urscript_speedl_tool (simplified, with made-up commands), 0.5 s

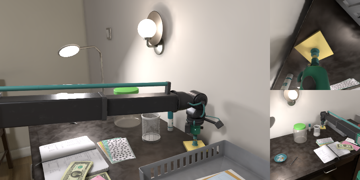R 231 460 850, 0 100 0, -29 0 -96, 0. Camera 474, -1 25 97, 100 4 0

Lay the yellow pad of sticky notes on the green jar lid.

speedl(in_tool([-0.002, -0.001, -0.023, 0.00, 0.00, 0.00]), a=5)
rq_move(255)
